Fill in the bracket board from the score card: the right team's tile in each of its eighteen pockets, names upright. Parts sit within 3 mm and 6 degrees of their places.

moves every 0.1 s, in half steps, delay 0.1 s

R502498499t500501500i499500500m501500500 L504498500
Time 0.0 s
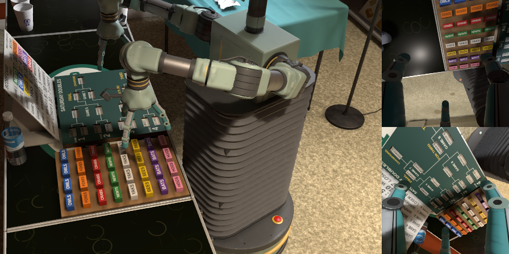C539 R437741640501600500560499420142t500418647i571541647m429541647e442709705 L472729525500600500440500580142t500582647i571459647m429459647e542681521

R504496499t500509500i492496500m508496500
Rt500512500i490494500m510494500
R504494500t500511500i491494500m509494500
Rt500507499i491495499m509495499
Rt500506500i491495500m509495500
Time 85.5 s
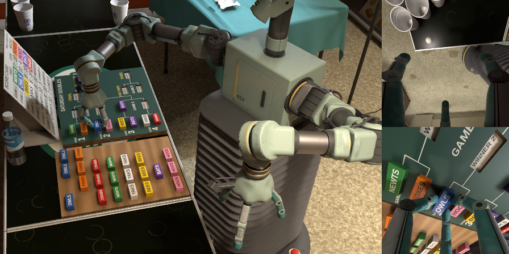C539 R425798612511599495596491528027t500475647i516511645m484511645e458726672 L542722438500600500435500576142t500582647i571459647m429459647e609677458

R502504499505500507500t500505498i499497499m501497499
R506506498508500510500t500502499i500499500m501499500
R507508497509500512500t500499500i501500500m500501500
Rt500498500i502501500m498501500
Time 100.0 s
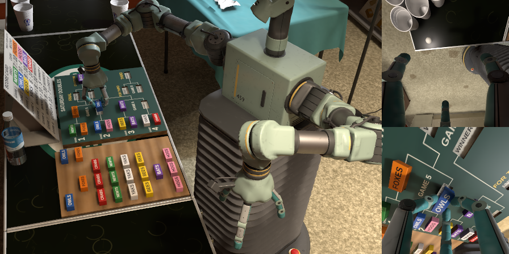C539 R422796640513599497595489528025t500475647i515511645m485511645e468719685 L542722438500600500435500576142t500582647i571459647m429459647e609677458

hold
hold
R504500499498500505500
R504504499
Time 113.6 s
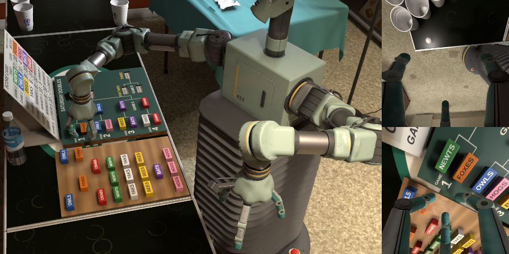C539 R413792585500600499596501527045t500469647i526515647m473516646e446730645 L542722438500600500435500576142t500582647i571459647m429459647e609677458

R444500425
R462510450
R477516473501500502500
R489514489
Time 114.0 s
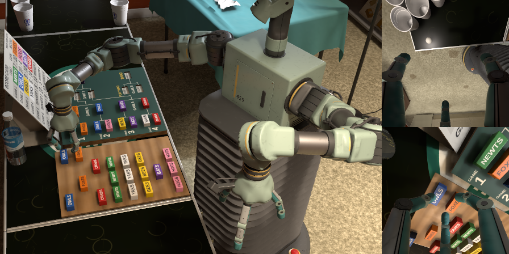C539 R404793572501600499596500528045t500469647i526515647m473516646e444730631 L542723438500600500435500576142t500582647i571459647m429459647e609677458

hold
hold
hold
R503514501
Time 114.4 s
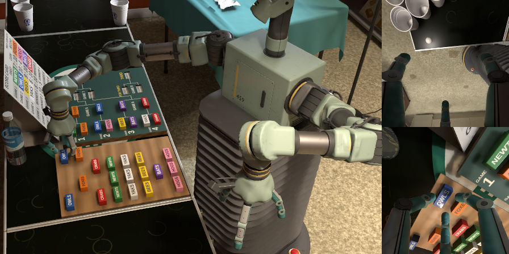C539 R402795571500600500596500528045t500469647i526515647m473516646e444731628 L542722438500600500435500576142t500582647i571459647m429459647e609677458

R502530499t500505500i496498500m503498501
R502534499t500506500i495497500m508495501
R502524499t500506500i495497500m504498500
Rt500505500i495497500m505497500
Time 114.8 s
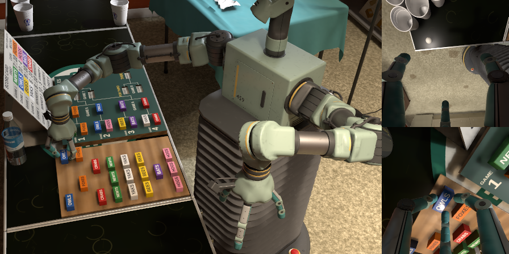C539 R402800571500600500596500528036t500474647i523513647m478513647e444734627 L542722438500600500435500576142t500582647i571459647m429459647e609677458

R503502501t500504498i496498498m504497498
Rt500507497i493496497m508495497
hold
Rt500508498i496495498m505495498
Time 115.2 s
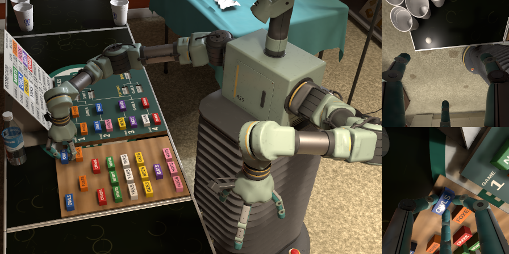C539 R402801571500600500596500528028t500476647i518512646m483512646e444735627 L542722438500600500435500576142t500582647i571459647m429459647e609677458

Rt500508497m502495498
Ri499494499m501495499
hold
R501496504
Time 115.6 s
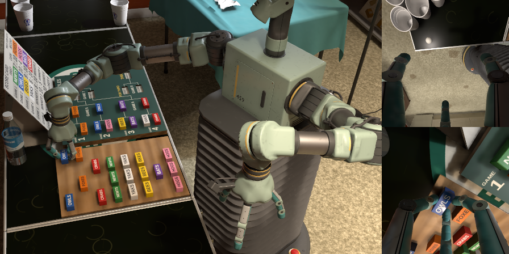C539 R402801571500600500596500528027t500476647i517512645m484512645e444735627 L542722438500600500435500576142t500582647i571459647m429459647e609677458

hold
hold
Ri496496498m503496498
hold
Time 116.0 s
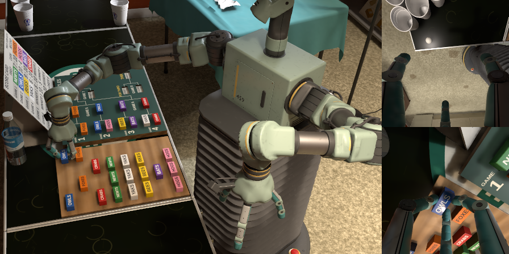C539 R402801571500600500596500528027t500476647i517512646m484512646e444735628 L542722438500600500435500576142t500582647i571459647m429459647e609677458

hold
R503474501
R503452507
R500436539499500498500
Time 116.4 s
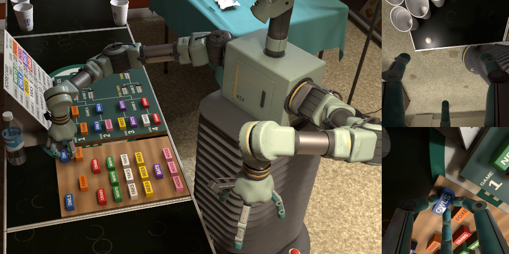C539 R402799571500600500596500528025t500476647i515512645m485512645e444734628 L542723438500600500435500576142t500582647i571459647m429459647e609677458

R497442576t500507498i500495499m502495499
R493462612499502496500
R493482627499500496500
R494494635498500494500
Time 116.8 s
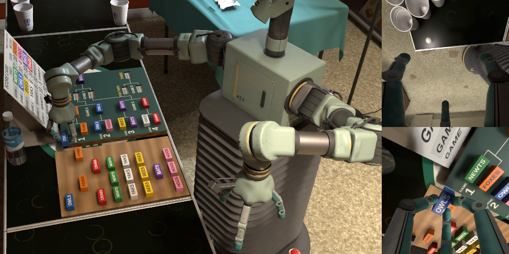C539 R401790585501600499596499527025t500476647i515511645m486512645e445728638 L543722438500600500435500576142t500582647i571459647m429459647e609677458

R494498635500500494500t500508497m500495499
R492498636500500494500
R491498634500500496500
R494496635498500494500
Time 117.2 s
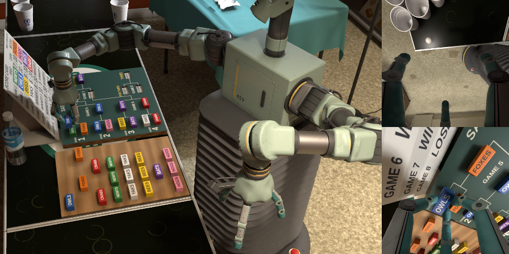C539 R399790610505600499596496528025t500476647i515511645m485511645e449726655 L542722438500600500435500576142t500582647i571459647m429459647e609677458

R494498635
R494498635500500494500
R493496633
R493496633500500496500
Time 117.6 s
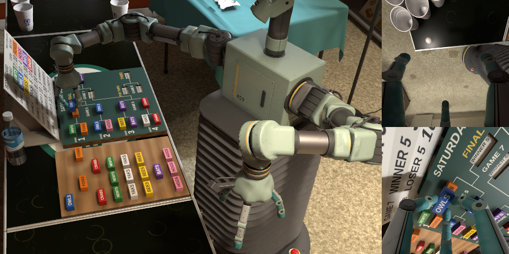C539 R398790634508600498596493528025t500476647i515511645m485511645e455724668 L542722438500600500435500576142t500582647i571459647m429459647e609677458

R494498631499500496500
R494506620499500496500i500495499m500494499
R495516598500500496500
R498526563500500496500
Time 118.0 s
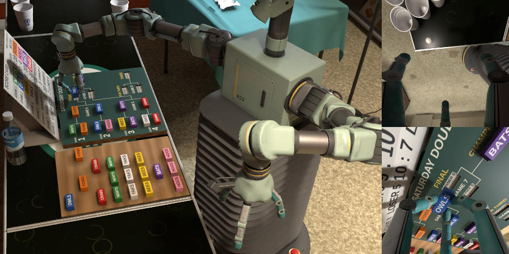C539 R396791658511599496596491528025t500476647i515511645m485511645e458722674 L542722438500600500435500576142t500582647i571459647m429459647e609677458

R501528530
R502520510
hold
hold
